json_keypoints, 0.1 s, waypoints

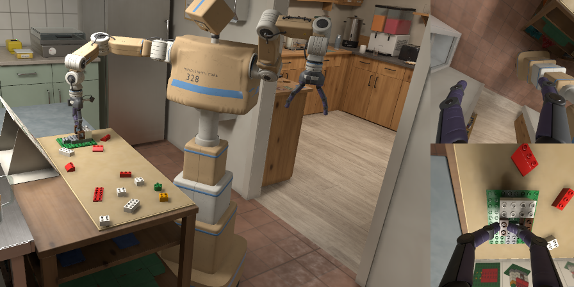R 316 -559 86, 2 3 -100, 58 82 3, 9, tips 0 -10 145, 0 15 145. L 300 500 383, 0 0 -100, 0 -100 0, 126, tips 0 75 146, 0 -74 147. Base. Camera 1839 679 831, -87 -30 -38, -36 93 9
{"right": {"points": [314.0, -562.5, 206.1, 307.7, -570.7, 85.7, 324.2, -547.4, 86.6], "thumb": [0.0, -10.4, 144.6], "index": [0.0, 14.7, 145.2]}, "left": {"points": [300.4, 500.0, 502.7, 300.2, 427.0, 382.7, 300.3, 573.1, 382.8], "thumb": [0.0, 74.5, 146.0], "index": [0.0, -74.1, 146.5]}, "base": [0.0, 0.0, 0.000]}

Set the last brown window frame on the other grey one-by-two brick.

{"right": {"points": [313.9, -562.1, 200.0, 310.3, -567.4, 79.7, 321.8, -551.1, 80.3], "thumb": [0.0, 17.4, 127.4], "index": [0.0, -26.5, 117.9]}, "left": {"points": [300.1, 500.4, 502.6, 300.0, 427.4, 382.6, 300.1, 573.5, 382.6]}}
